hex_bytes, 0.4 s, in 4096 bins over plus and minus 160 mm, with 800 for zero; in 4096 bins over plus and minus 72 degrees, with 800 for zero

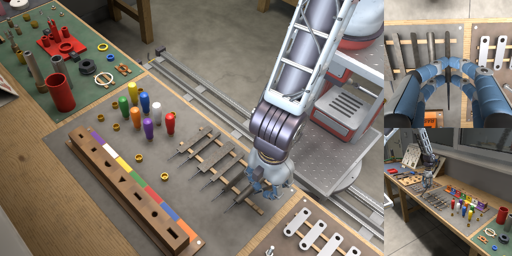R 178 695 392, 12 99 9, 69 -2 -72, 0, tips 18 -5 146, 18 8 146, -18 12 147, -18 -12 147. Camera 786, 0 78 63, 100 0 0

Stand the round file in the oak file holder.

A0F7E97257C9608806FFF800800800800800800800800800800800800
